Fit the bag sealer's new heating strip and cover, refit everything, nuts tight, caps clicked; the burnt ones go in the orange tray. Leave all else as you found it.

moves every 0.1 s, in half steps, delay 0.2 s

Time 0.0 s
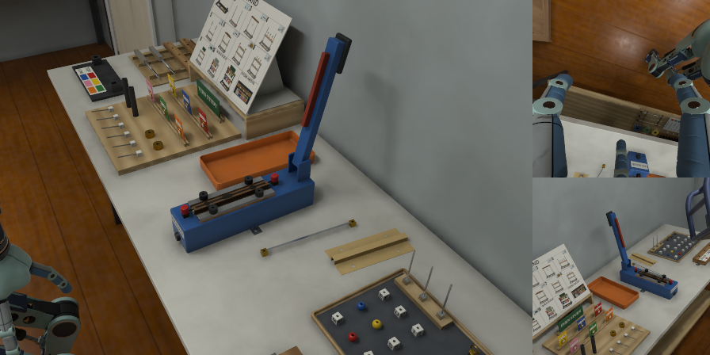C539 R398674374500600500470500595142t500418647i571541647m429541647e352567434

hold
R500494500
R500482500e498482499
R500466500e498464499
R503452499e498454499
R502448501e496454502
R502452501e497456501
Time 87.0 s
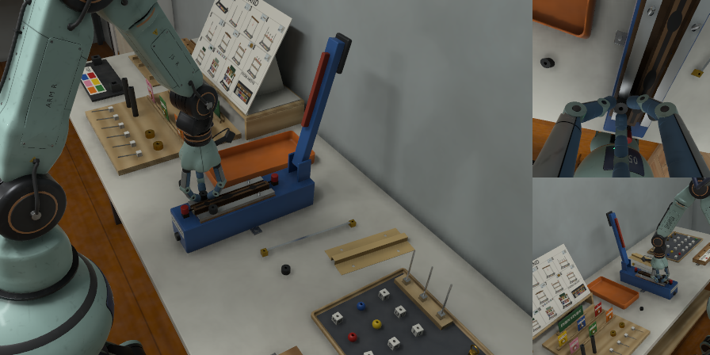C539 R462690473500600500522500403018t500483647i515509646m485509646e430555437

Rt500505497i493496496m505497497
R500500500500496500500t500511495i488493493m511493494
R500500500500476500500t500514493i484491490m516491491
R500500500500450500500
R498500499500420500500t500512494
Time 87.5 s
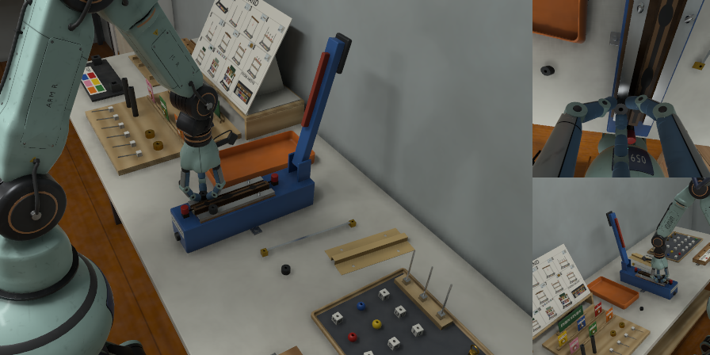C539 R463691473500600500520500402014t500485646i513507646m486508646e430555437

R498498499500396500500t500508497i490494495m510495495
R498498499500386500500t500509496i489493494m510494495
R500500500500384500500t500510495i488492493m512493493
R500500500500384500500t500512494i486491491m513492492
R498500499500384500500i485491491m514492492
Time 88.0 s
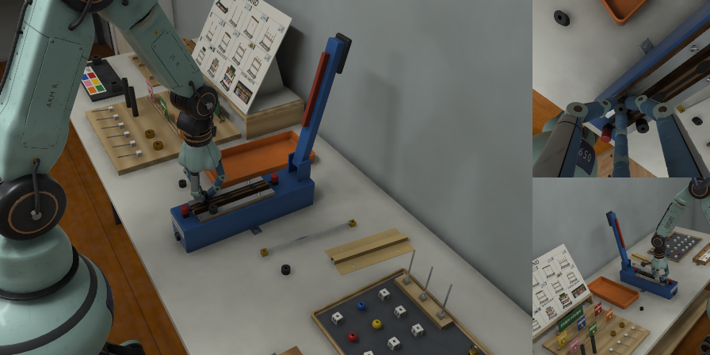C539 R462690473500600500587500450014t500485646i513508646m487508646e430555437

R500500500500384500500
R500498500500384500500
R500498500500384500500
R501500498501384498500
R501500498501386498500
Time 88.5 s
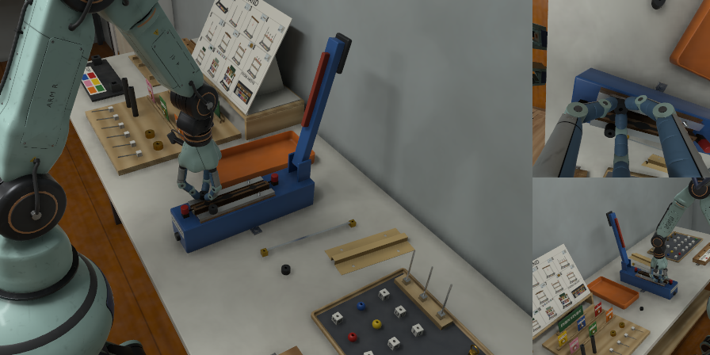C539 R462690473500600500584500554014t500485646i513508646m487508646e430555438

R500500500500386500500
R500500500498384499500
R500498500500384500500
R502498501500384500500
R503500499500384500500
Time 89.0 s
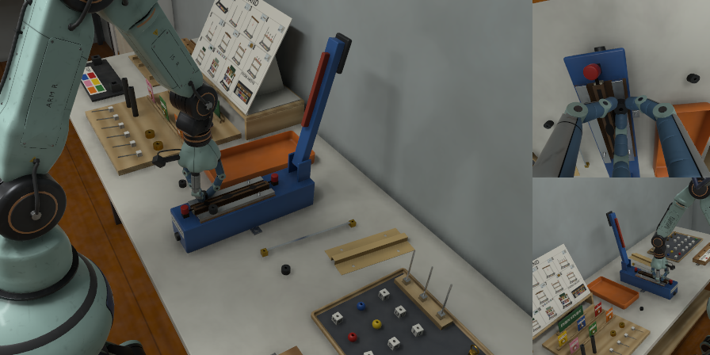C539 R462690473500600500493500600014t500485646i512508646m487508646e430555437

R502500501500384500500
R502500501501386498500
R502500501501386498500
R502498501500384500500
R500498500500384500500i486490491m514491492
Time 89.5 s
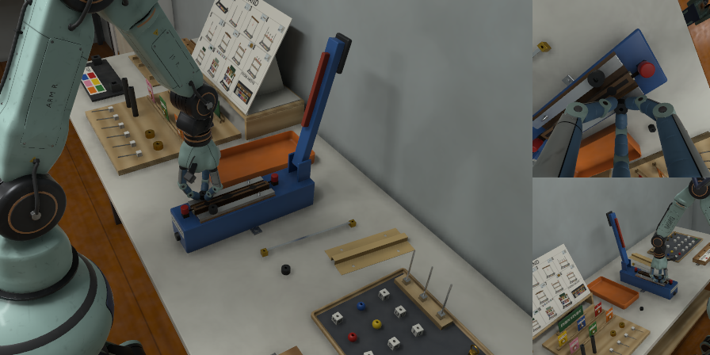C539 R462690472500600500409500541014t500485646i513508646m487508646e430555437

R500498500500388500500
R500498500500408500500
R499496502500434500500
R500496500501464498500
Rt500510495i488492493m511493493
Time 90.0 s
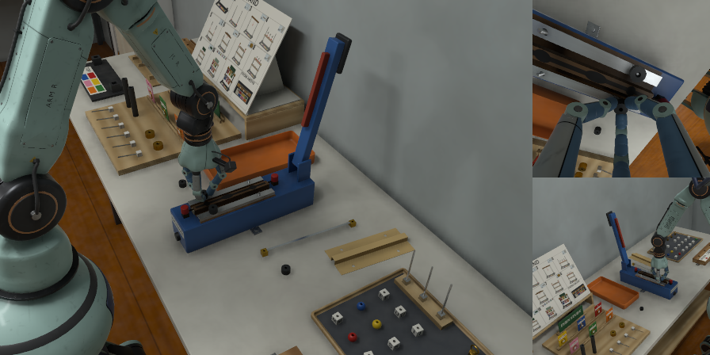C539 R462690472500600500414500449014t500485646i513507646m487508646e429554437

R500500500t500508496i490494495m509494495
hold
R500498500
R500490500
R499480502500502500500
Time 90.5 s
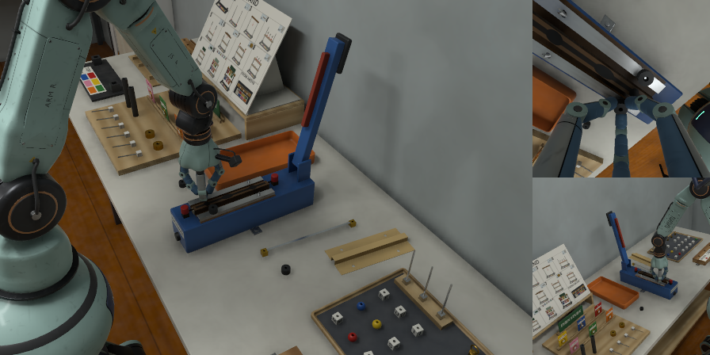C539 R462690473500600500420500441014t500485646i513507646m487508646e429554437

R495472507499514502500
R490470515499532502500
R480478532500558500500
R472486548500582500500t500509496i489493494m510493495
R468494553500598500500t500511495i488492493m511492494
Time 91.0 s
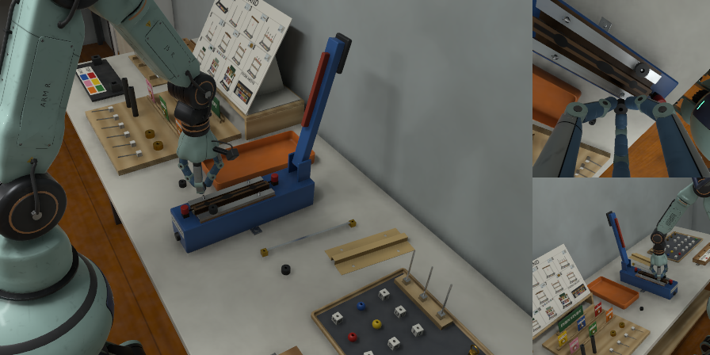C539 R461683475500600500410500455014t500485646i513507646m487508646e425552435

R469502552500604500500t500512494i486491492m513492492
R473514547502608501500i486491491m514491491
R476524542502608501500
R482536534502608501500t500513494
R486544527500608500500
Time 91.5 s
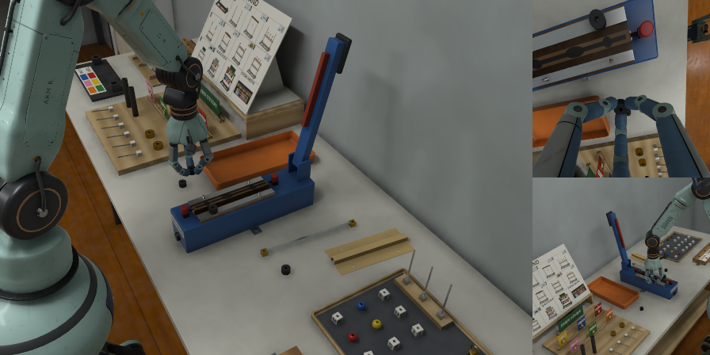C539 R453684488501600500411501545014t500485646i512507646m487507645e425554442

R490552518499608502500
R493556514502608501500
R496560509503604499500
R497562505500598500500
R498558503500578500500
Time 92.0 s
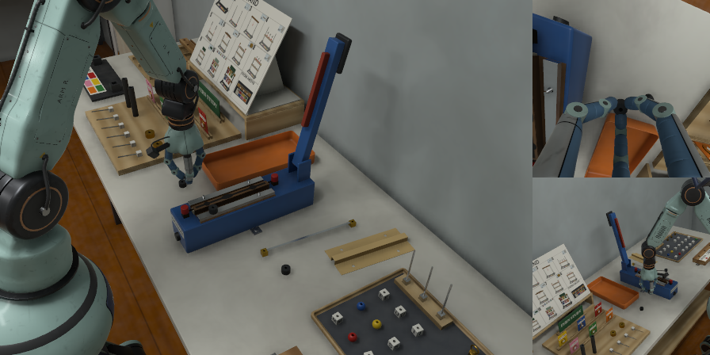C539 R450697494500600500489500599014t500485646i512507646m487507645e430562453

R499548502500552500500
R498538499500526500500
R500528500t500510495i490493494m511494494
R500516500t500503498i496498498m504498498
Rt500499500i501501500m499500500
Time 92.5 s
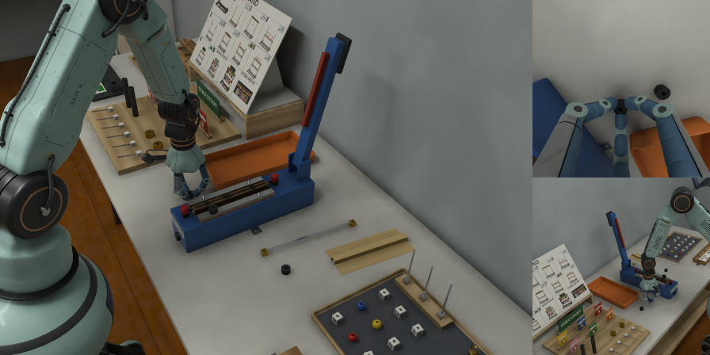C539 R449711495500600499540501592014t500485646i512507646m487507645e434570461

Rt500497500i502501500m497501500
Rt500495500i504502500m496502500
hold
R500500500500502500500t500497500i503502500m498501500
Ri502502500m499501500
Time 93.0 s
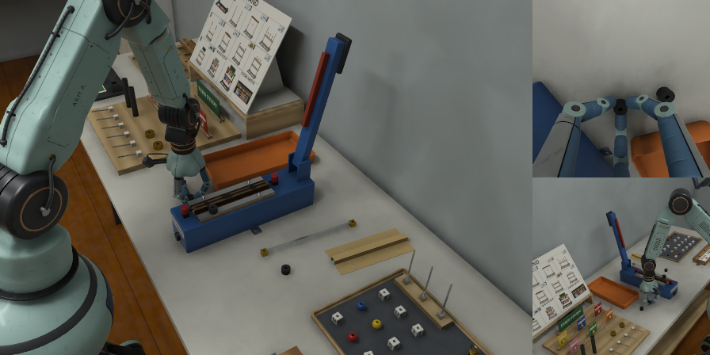C539 R450712495500600500539500592021t500481646i515509646m483509646e434570461

Rt500499500i502501500
Rm499501501
hold
hold
R500480500
R500460500500508500500
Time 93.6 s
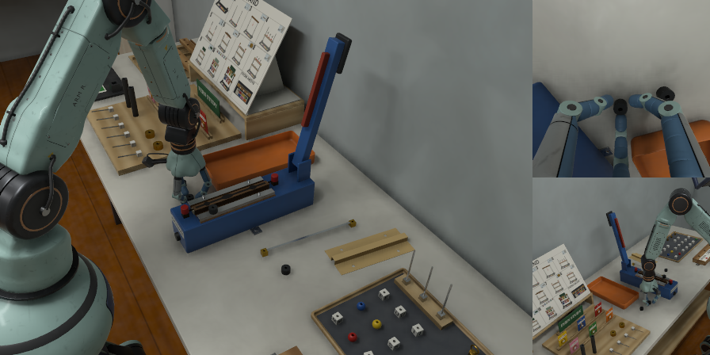C539 R450712495500600500540500592027t500478646i519510646m481511647e434570461

R501444498500540500500
R502438494500574500500m502499499
R504434491500596500500m501500500
R508436488500606500500
R512444482500608500500
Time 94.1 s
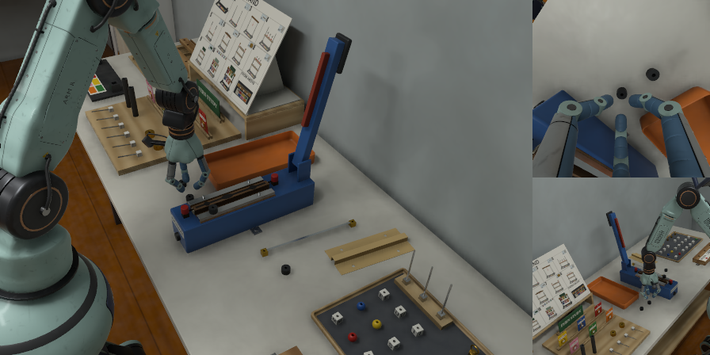C539 R450699494500600500571500570027t500478646i519510646m482510646e430563454

R514450476500610500500m501500500
R516458470500612500500m500501500
R519464465500612500500m499500500
R524474461499612502500m499500500
R527482458499612502500
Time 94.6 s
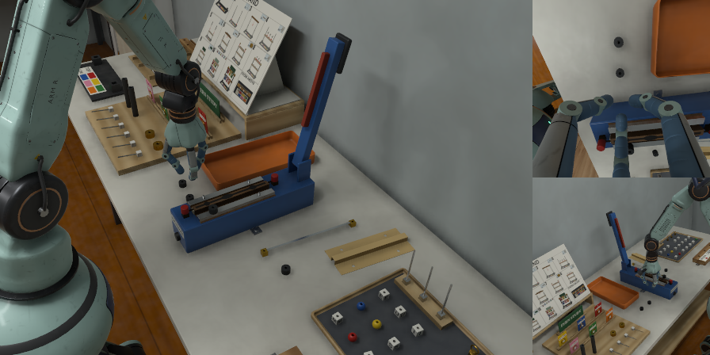C539 R454684487500600500594500465027t500478646i519510646m482511647e425554440

R526490455500612500500
R527496453498612499500
R528500452498610499500
R531502448500612500500
R533504445500610500500
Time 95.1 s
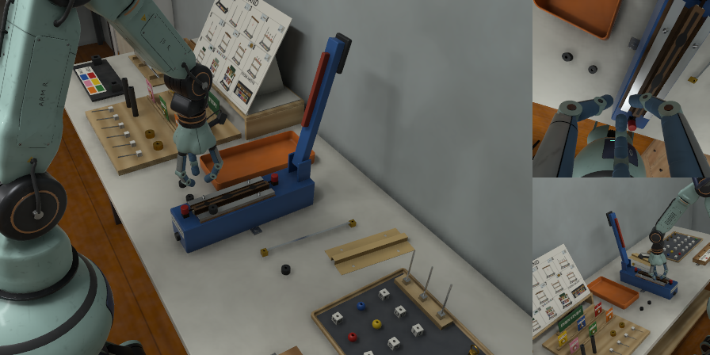C539 R461682474500600500517500402027t500478646i519510646m481511647e425551433

R533510445498604499500
R527520453497586501500
R520528468500560500500
R511532484500532500500
R503532495498510499500
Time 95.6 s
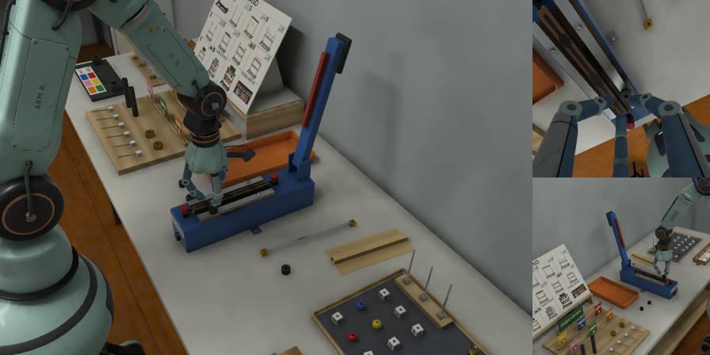C539 R469686461500600501437500422027t500478646i519510646m481511647e428552431

R500524500
R499512502t500504500i497498500m504498500
hold
R500502500t500504500i497498500m503498500
Rt500504500i496498500m504497500
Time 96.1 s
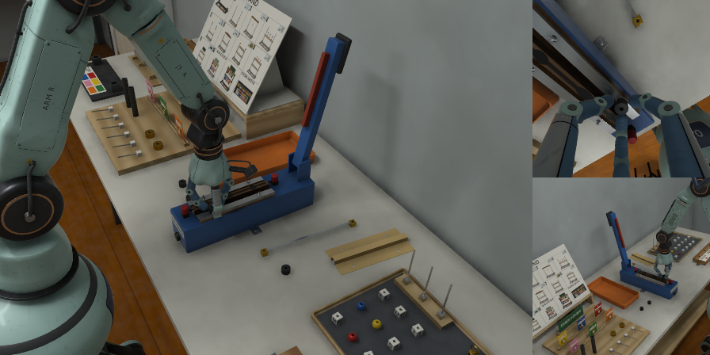C539 R469691461500600500434500425022t500481646i517509646m485510646e432554433

Rt500504500
Rt500504500i496498500m499500500
Rt500503498i496498498m505497497
Rt500510495i487493493m514491492
Rt500512493i484491490m519489489
Rm517489490
Rm516490490
hold
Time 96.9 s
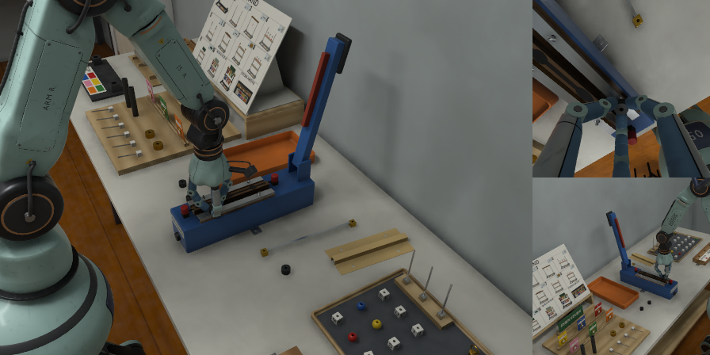C539 R469691461500600500434500425014t500486646i513508646m487508646e432554433

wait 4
R500496500
hold
hold
R501498498500476500500
R501498498500448500500
R500496500500416500500
R500496500500394500500i487490491
R500498500500384500500t500513493i485489490m517490489
R500498500500382500500t500515493i483488489m519488488
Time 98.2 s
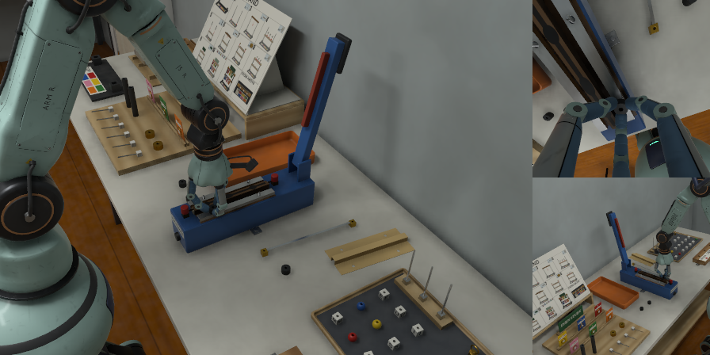C539 R469691461500600500475500403014t500485646i512508646m487508646e432554433

R500496500500382500500t500516491i481487487m522487486
R500496500500380500500t500517491i480487486m523487485
R500498500500380500500
R500498500500382500500t500518490m522487485
R500496500502382501500
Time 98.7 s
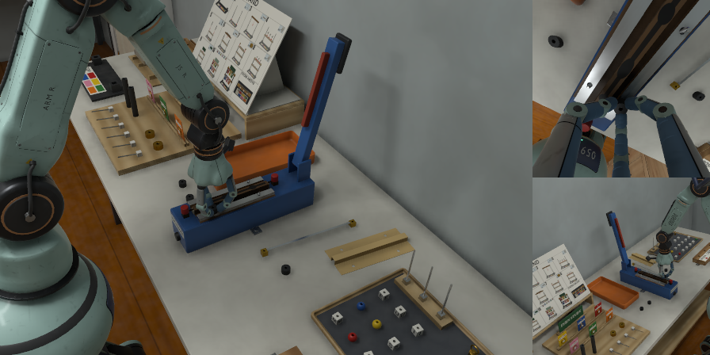C539 R469691461500600500575500434013t500485646i512507645m488507646e432554433

R500496500502382501500
R500498500500382500500
R498498499501382498500
R498496499500382500500
R500496500500380500500i481486486
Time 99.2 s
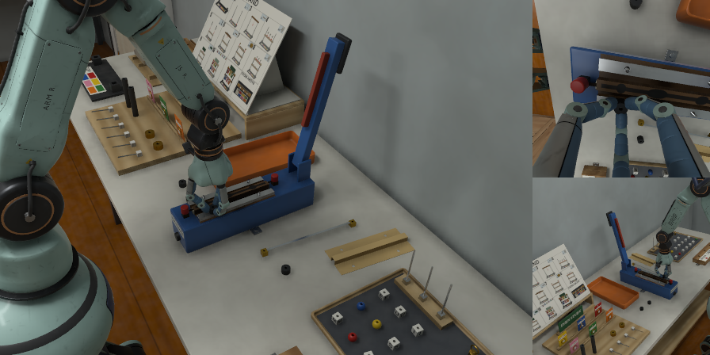C539 R469691461500600500593500537013t500485646i512507645m488507646e432554433

R500498500500382500500
R501496498500382500500
R501496498500380500500
R500498500501382498500
R500496500501382498500
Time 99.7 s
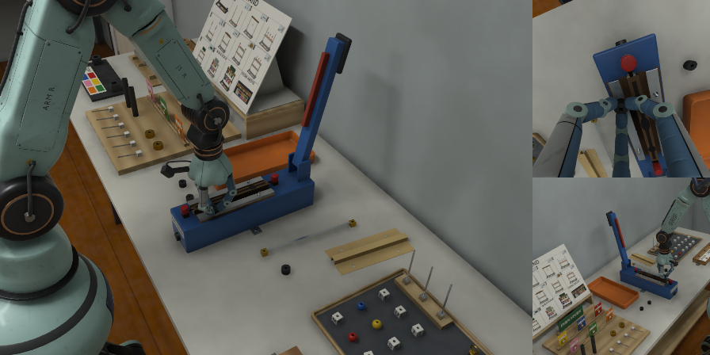C539 R469691461500600500508500600013t500485646i513507646m488508646e432554433

R501496498500386500500t500513493i485489490m516489490
R501498498500406500500t500505498i495496497m506496497
R501496498500436500500t500499500i501500500m499500500
R501494498500486500500t500497500i502501500m497502500
R500492500500538500500t500496500i503501500
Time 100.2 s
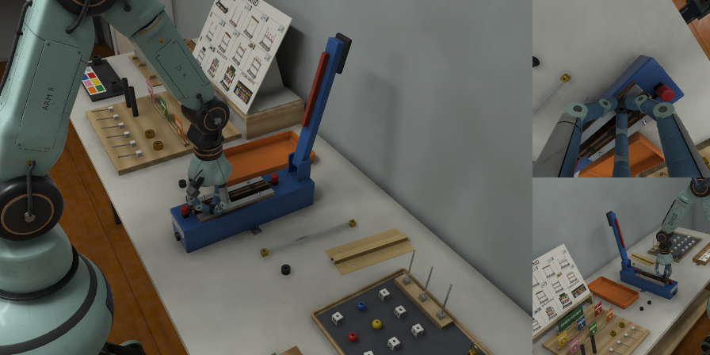C539 R469691461500600500423500563015t500485646i513508646m487508646e432554433

R500494500500580500500
R498498499500606500500
R500500500500616500500t500499500i501501500m498501500
R500500500499618502500t500499500i501501500
R500500500499618502500t500499500m498501500
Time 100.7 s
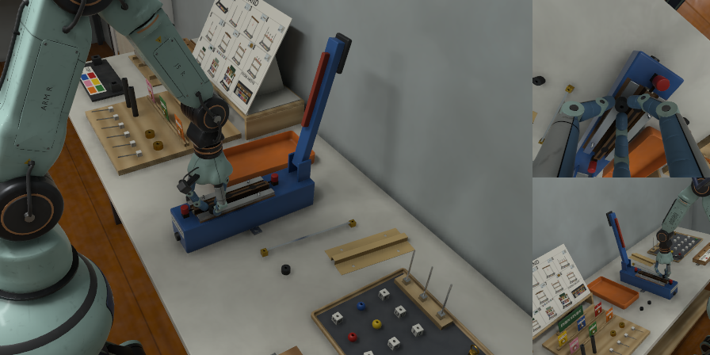C539 R469690461500600501470500595022t500481646i516509646m485510646e431553432

R500502500500620500500i501501500m498500500
R500502500500618500500t500499500
R500500500500618500500
R500498500500618500500
R500500500502620501500
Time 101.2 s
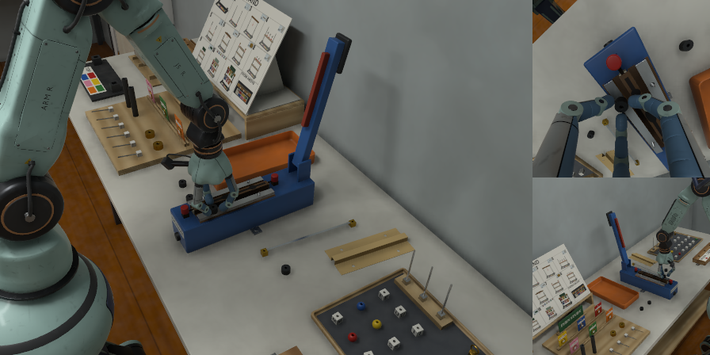C539 R469690461500600500571500571025t500480646i518510646m482510646e431554432

R500500500502618501500
R500500500500618500500
R500500500500618500500
R500500500500618500500
R500500500500620500500
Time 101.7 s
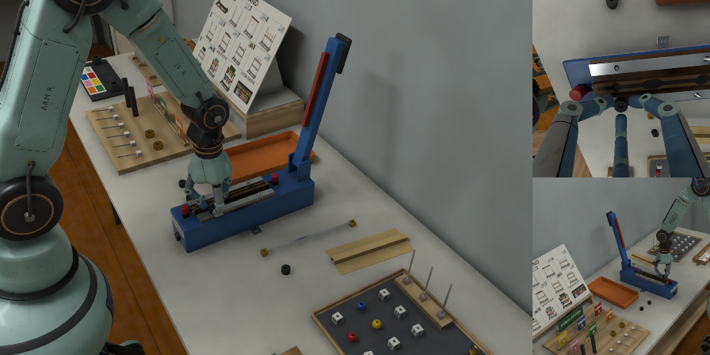C539 R469690461500600500595500468026t500479646i518510646m482510646e431554432

R500500500500618500500
R498500499500618500500
R498500499500620500500
R500500500500618500500
R502502501500614500500t500504500i497498500m504498500
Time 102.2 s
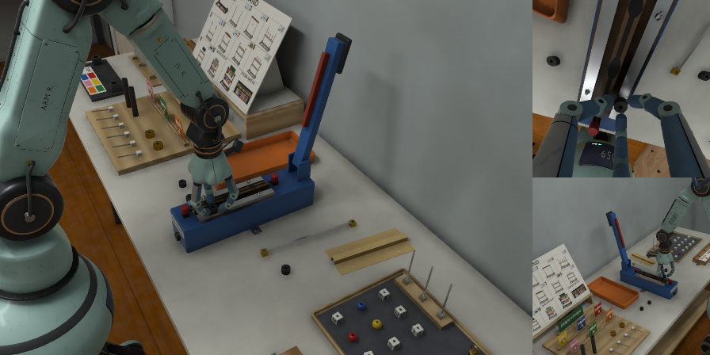C539 R469690461500600500514500401026t500479646i518510646m482510646e431554432

R500504500500594500500
R500504500500564500500
R500504500500512500500t500504500i497498500m504498500
R500502500500462500500i497498500m499500500
R500500500500420500500t500499500i497498500m499500500
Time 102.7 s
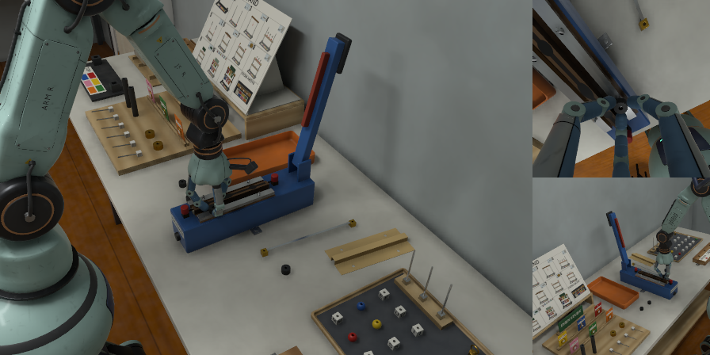C539 R469690461500600500439500421019t500483646i515509646m485509646e432554433

R500500500500394500500t500505498i493496497m508496496
R500500500500384500500t500512494i486491491m517491491
R499500502500380500500t500519490i479487485m524487485
R498500499500382500500
R498500499500382500500m521487486
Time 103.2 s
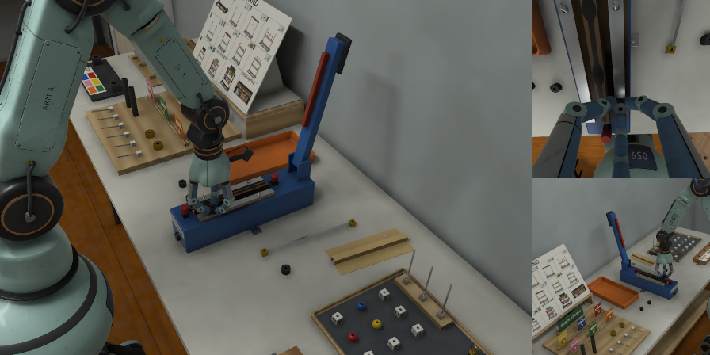C539 R469691461500600500518500402014t500485646i512507646m487508646e432554433

R498498499500382500500
R498498499500380500500
R498500499500380500500
R499498497500382500500
R501498498500382500500
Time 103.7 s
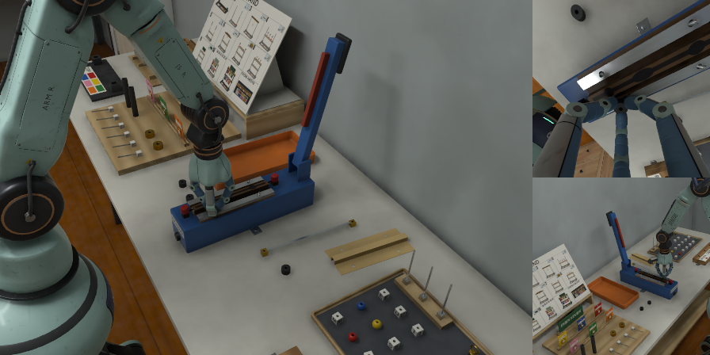C539 R469691461500600500596500472013t500485646i512506645m488508646e432554433

R501500498500382500500
R501498498500382500500
R501498498500382500500m520486486
R501498498500382500500
R501498498500382500500
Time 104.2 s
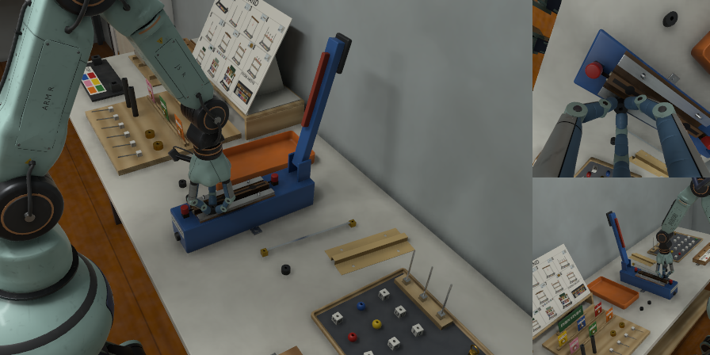C539 R469691461500600500568500573013t500485646i513506645m488508646e432554433

R501498498501380498500
R501498498501382498500
R503498499498382499500
R503500499498386499500t500513493i484491490m515488490
R503500499500406500500t500504498i494497497m505496497
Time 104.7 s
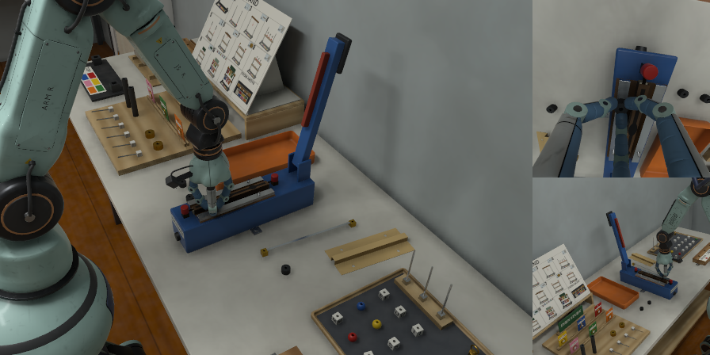C539 R469691461500600500466500594013t500486646i512507645m487508646e432554433

R502498501500432500500t500499500i501500500m499501500
R502500501500462500500t500497500i503501500m498502500
Rt500497500i503501500m498502500
Rm498501500
hold
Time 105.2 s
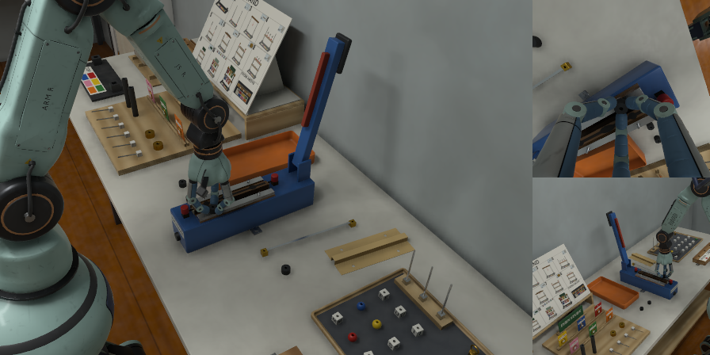C539 R469690461500600500416500554018t500483646i515508646m485509646e432554433

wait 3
R498500499
hold
hold
Rt500499500i501501500
Rm499500500
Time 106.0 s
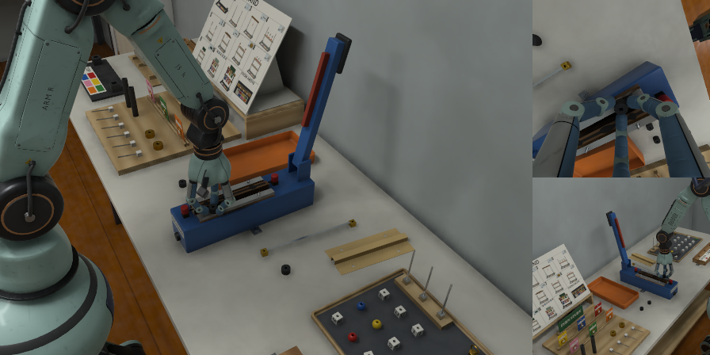C539 R469691461500600500416500555021t500481646i516509646m484510646e432554433

R500500500500512500500
R500496500500536500500
R500496500500566500500t500499500i501500500
R500498500500594500500i501501501m499501501
R500500500500612500500t500499501
R500500500500618500500
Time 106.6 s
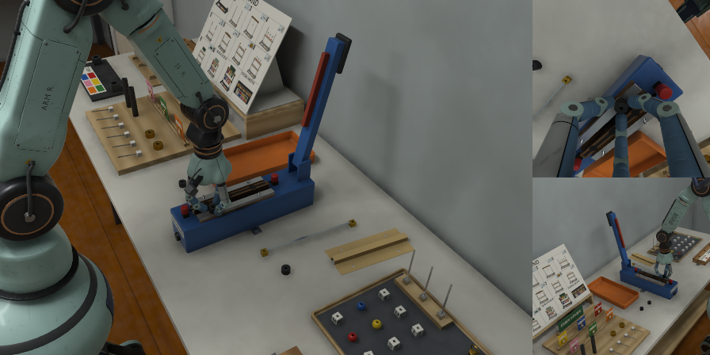C539 R469690461500600500449500586024t500480646i517510646m483510646e431554432

R500500500500618500500
R500500500500620500500
R500500500500618500500
R500500500500618500500i501500500
R500500500502618501500
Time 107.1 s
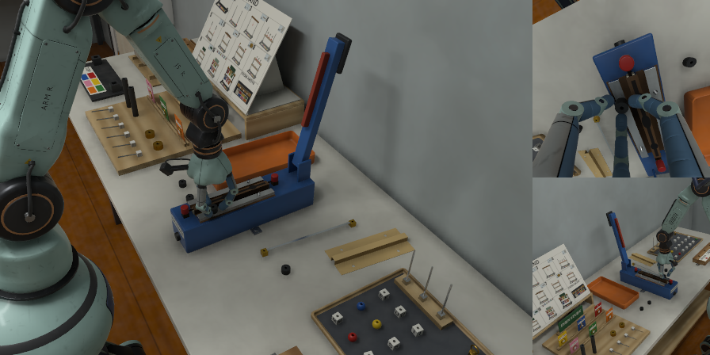C539 R469690461500600500554500584025t500479647i518510647m482511647e431554432

R500500500502620501500
R500500500500620500500
R500500500500618500500
R500500500500618500500
R500500500500618500500
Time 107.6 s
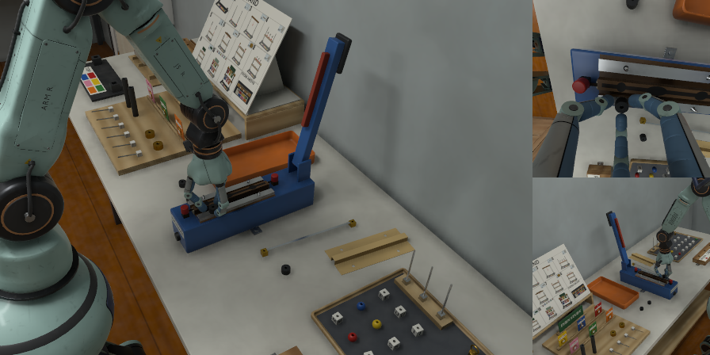C539 R469690461500600500599500490026t500479647i518510647m482511647e431554432

R500500500500618500500
R500500500500618500500t500499500
R500500500500618500500
R500500500500618500500t500498500
R500500500500618500500t500499500
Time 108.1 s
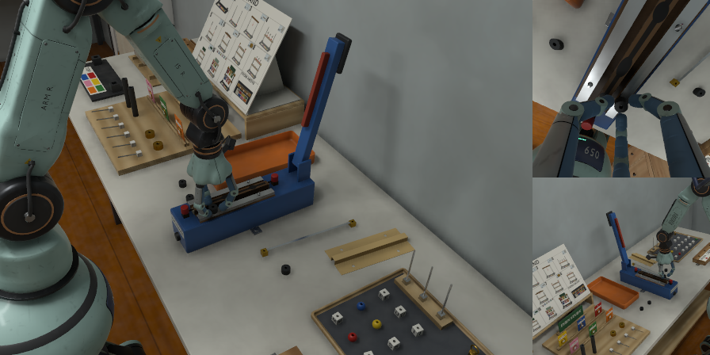C539 R469690461500600500536500407026t500479647i518510647m482511647e431554432

R500502500500620500500
R500502500500606500500t500505500i495498500m505497500
R500504500500582500500
R500504500500538500500t500505500i495497500m505497500
R500502500500486500500t500505500i496497500m504498500
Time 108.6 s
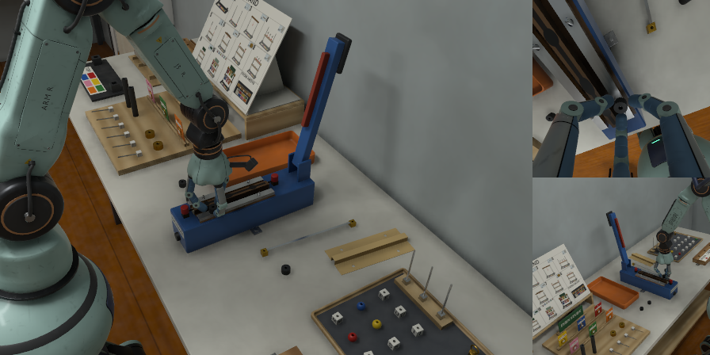C539 R469690461500600500447500415022t500481647i517510647m484510647e431554432

R500500500500438500500t500505498i494497497m506496497
R500500500500404500500t500509495i489493493m512493492
R500500500500388500500t500513493i484491490m517490489
R500500500500382500500m516491490
R499500502500382500500t500512494i486492491
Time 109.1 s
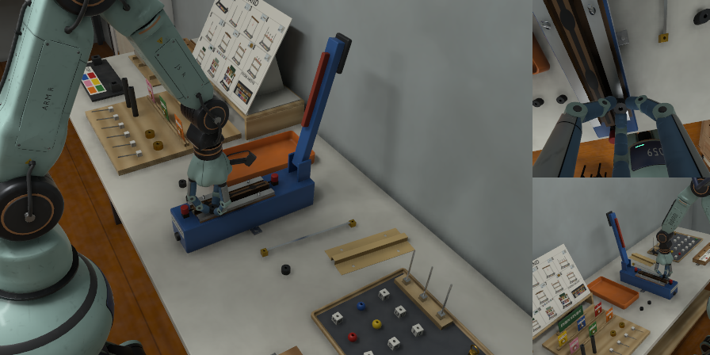C539 R469691461500600500496500400014t500484646i513507646m487507646e432554433

R499498502500382500500
R498498499500380500500t500511494
R498498499500380500500
R498498499500382500500
R498498499500382500500
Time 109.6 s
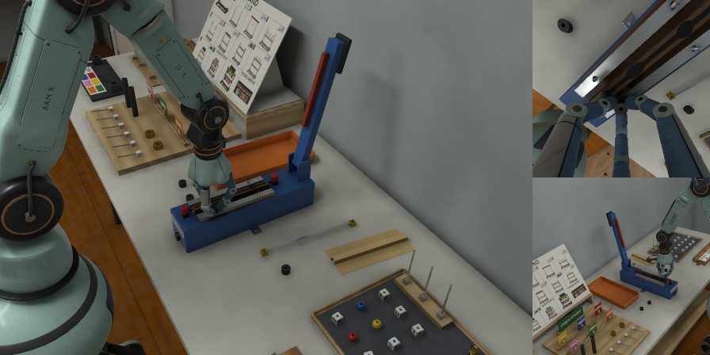C539 R469691461500600500588500452014t500485646i513507646m488508646e432554433

R498498499500380500500
R500498500500382500500
R500498500500382500500
R498498499500382500500
R498498499500382500500
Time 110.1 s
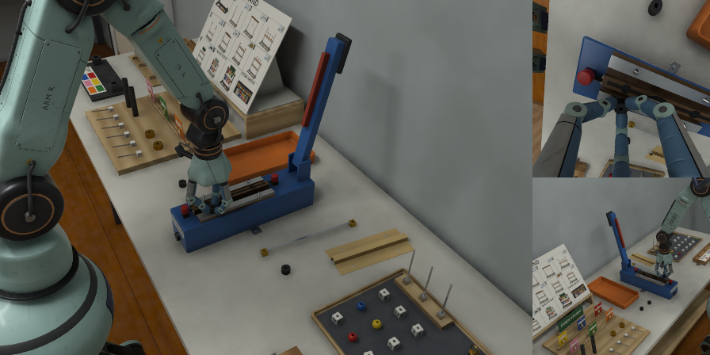C539 R469691461500600500583500556014t500485646i513507646m488508646e432554433

R500498500500382500500
R500498500500382500500
R501498498500380500500
R501498498500382500500
R500498500500382500500
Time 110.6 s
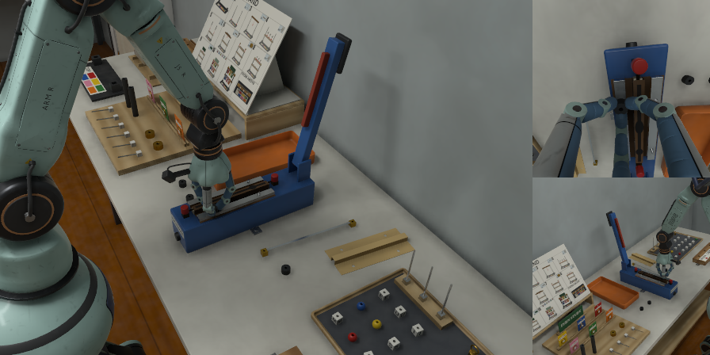C539 R469691461500600500486500599014t500485646i513508646m488508646e432554433

R500498500500394500500t500505498i492496496m508495496
R500498500501416498500t500501500i500500501m501500500
Rt500498500i502501500m498501500
R500496500500514500500t500497500i503502500m497502500
R500496500499562502500t500497499
